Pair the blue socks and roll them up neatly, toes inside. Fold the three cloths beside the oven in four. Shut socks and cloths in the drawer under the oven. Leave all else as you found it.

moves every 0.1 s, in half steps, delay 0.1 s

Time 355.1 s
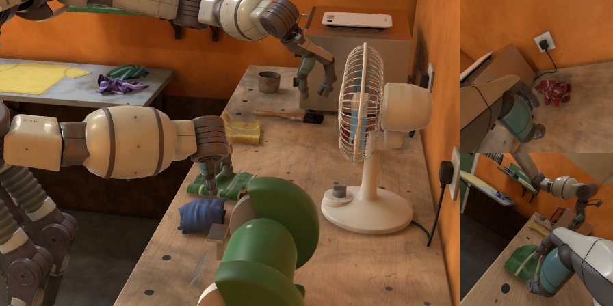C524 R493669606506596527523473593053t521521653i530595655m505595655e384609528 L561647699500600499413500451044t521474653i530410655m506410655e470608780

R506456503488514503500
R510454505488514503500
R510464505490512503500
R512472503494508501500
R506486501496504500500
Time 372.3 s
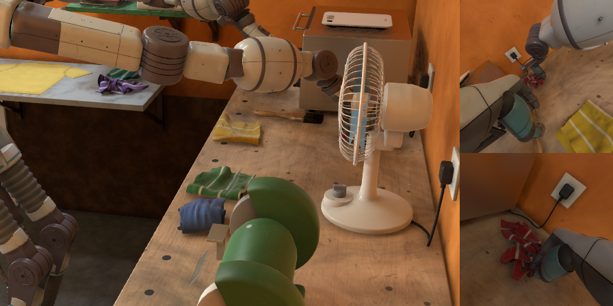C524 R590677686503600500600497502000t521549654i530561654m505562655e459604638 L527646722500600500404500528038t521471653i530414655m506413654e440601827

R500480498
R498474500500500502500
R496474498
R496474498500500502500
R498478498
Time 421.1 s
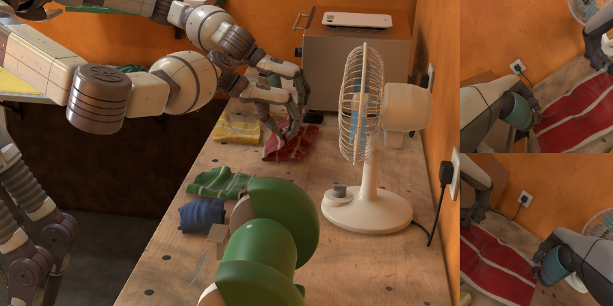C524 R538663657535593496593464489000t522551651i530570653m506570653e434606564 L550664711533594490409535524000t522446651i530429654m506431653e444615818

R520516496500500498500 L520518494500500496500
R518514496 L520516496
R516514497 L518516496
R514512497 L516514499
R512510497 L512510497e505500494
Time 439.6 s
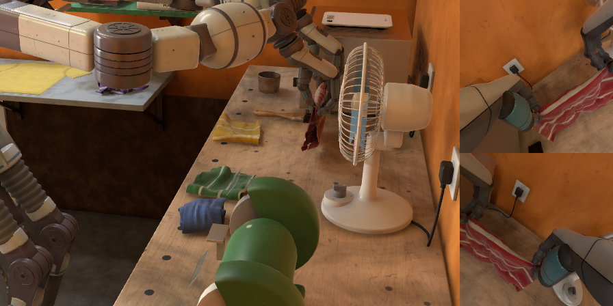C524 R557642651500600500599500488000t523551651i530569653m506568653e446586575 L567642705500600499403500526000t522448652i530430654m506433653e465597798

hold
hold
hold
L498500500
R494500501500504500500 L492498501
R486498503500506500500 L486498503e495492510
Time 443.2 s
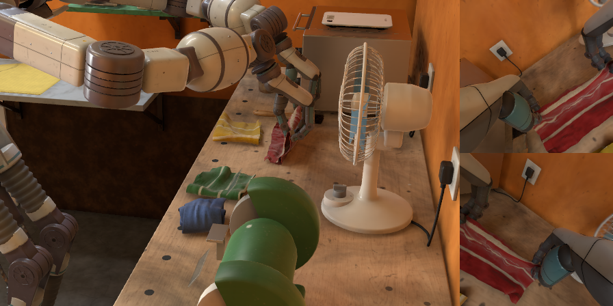C524 R543661653494600501599506486000t523551651i530569653m506567653e442595571 L553662707493600501403493524000t522448652i530430654m506433653e459604803

R526524494502498502500 L528522496
R526522494 L526522496
R526522496500500500500 L524522494500500500500
R524522498500500500500e509502517 L524522496500500502500
R522520496500500502500e509502515 L522522496
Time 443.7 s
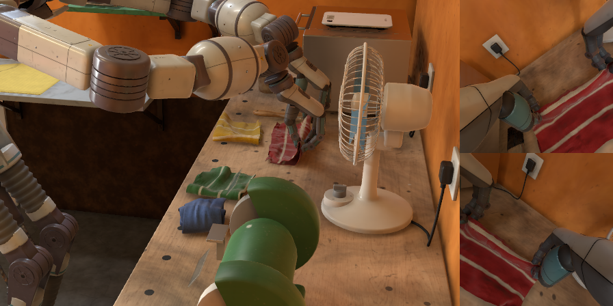C524 R550668652492600501599508487000t523551651i530569653m506567653e444598575 L560668706492600501403492523000t522448652i530430654m506433653e463606797

R522518496e507506515 L520520494500498500500
R520520496 L520520496500498502500
R520516496500500500500 L520514496
R516518497 L516518497
R514516497500498500500 L516516499
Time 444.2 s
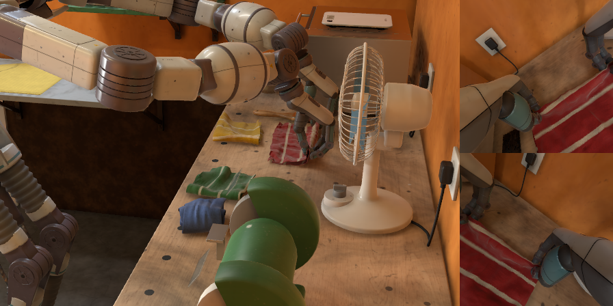C524 R555673651490600501599510487000t523551651i530569653m506567653e446600580 L565673704490599501403490523000t522448652i530430654m506434653e465608792

R514514497 L516512497
R514512497500500502500 L512510497502500500500
L506508497
hold
hold
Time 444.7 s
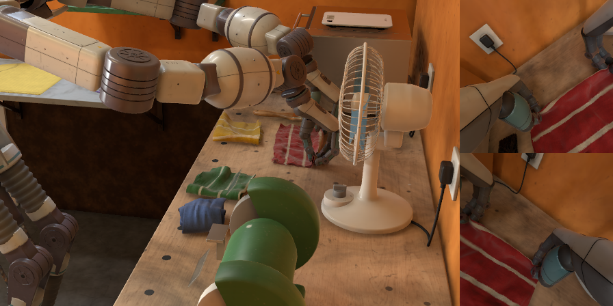C524 R558676650489599501599511488000t523551651i530569653m506567653e447601582 L568676704490599502403489523000t522448652i530430654m506434653e466609789

L500498502
R500500500m500499500 Lm500501500
R502502500500498498500t500505499 L502500500498498500500t500495498i500506498m500500501
R504502500500498496500i499495499 L504500498498498498500t500502500i500502499m500497501
R504500500500498496500t500502500i500498499m500501500 L504500500500500496500t499509501i500497500m500493501
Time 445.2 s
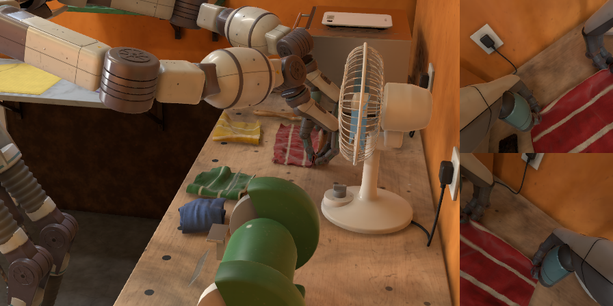C524 R558676650490600501599510489000t522551651i530569653m506568653e447602582 L569676704490599501403490522000t522448652i530430654m506433653e466610789

R502498500500498496500t499496501i500501500m500504501 L502500500500500496500t499507502i500498500m500496501
R502500500500498496500t499490502i500507501m500508501 L502500500500498496500t500509502i500495501m500495501
R504500500t499492502i500504501m500504501 L504500500500498496500t500504500i500498500m500498500
R504496500500498498500t500492501i500505500m500505500 L504496500t500505500i500495500m500495500
R504492500500496496500t500498500i500501500m500501500 L504492498500500496500t500500499i500499500m500499500
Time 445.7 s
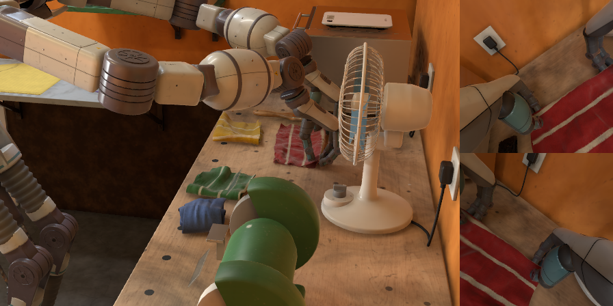C524 R559676650493600501599507490011t521542653i530574655m506574654e446602581 L570676704493600501402493521012t521458653i530426654m506426654e465610789

R504486500t500496500i500504500m500504500 L504486498500498496500t500503500i500497500m500497500
R502482500500498496500t500498500i500502500m500502500 L502482500498498496500t500502500
R502478500500498496500t500495500i500505500m500505500 L502478500t500505500i500495500m500495500e501486508
R500478498500498496500t500498500i500502500m500502500 L500478500500500498500t500502500i500498500m500498500
R500474500500498496500t500496500i500504500m500504500e499484490 L500474500500498496500t500504500i500496500m500496500
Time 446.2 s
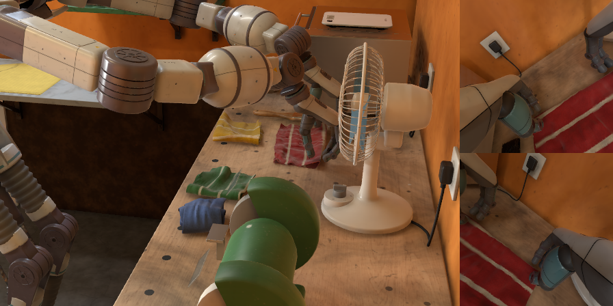C524 R560671650497600500600503493022t521537653i530579654m506579654e446600579 L571672704496600500402497520022t521463653i530421654m506421654e466608791

R498474500500498498500t500498500i500502500m500502500e499482490 L498474500500498496500t500502500i500498500m500498500
R500472500500498498500t500495500i500505500m500505500e497484490 L498470500t500505500i500495500m500495500
R500472500500498496500t500493500i500507500m500507500e497486490 L500472500500500498500t500507500i500493500m500493500
R500482500t500492500i500507500m500507500 L500482500
Ri500505500
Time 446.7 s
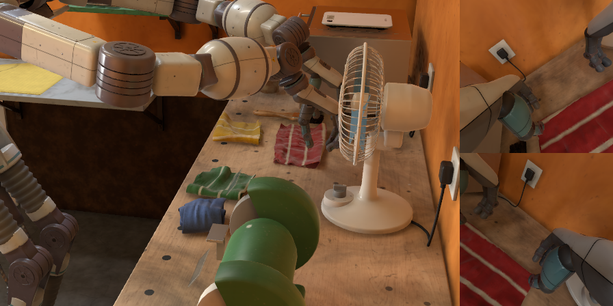C524 R560664650500600500600500495036t521530653i530586654m506587654e445596577 L570664703499600500402500519036t521470653i530414654m506414654e465606793

hold
Rm500501500
hold
L492496503504506498500
L482492506510512495500
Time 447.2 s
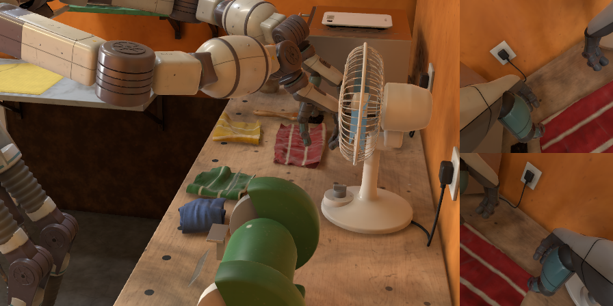C524 R560664650500600500600500495043t521526653i530590654m506590654e445596577 L570664704499600500402499520040t521472653i530412654m506412654e465605793

L479490508514516495500
L477490508514518497500
L475490508514518497500
L471490511514518497500
L467488511516518497500
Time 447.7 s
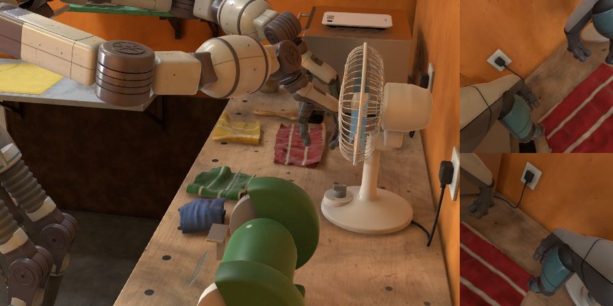C524 R560664650500600500600500495043t521526653i530590654m506590654e445596577 L564661706505599512406500535040t521472653i530412654m506412654e463603799

R498498500500498500500t500498500i500502500m500502500 L467488511516518497500e490480523
R496498500500496500500 L465488511516520497500e490478523
R494496503500494500500 L461488513518520496500
R492498505500490500500t501497500i500502500m500502500 L459490516518520496500
R492494505502488500500t501498500 L457488514518520496500
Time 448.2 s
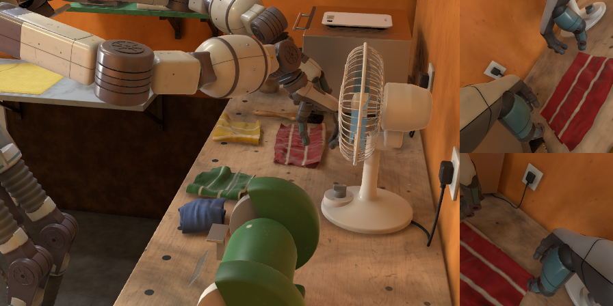C524 R559664650500600500600500498047t521524653i530592654m506592654e445596576 L555658710513596526414497551040t521472653i530412654m506412654e460598805

R492494505502488500500t500497500i500503500m500503500 L453490516518522496500
R490494505500488500500i500501500m500502500 L451490516520522496500
R488492505500488500500t500496500i500504500m500504500 L451490518520522496500
R491490507500486500500t500498500i500501500m500501500 L449492518520524496500e482476530
R489492507500484500500t500496500i500504500m500504500 L445494519522524496500
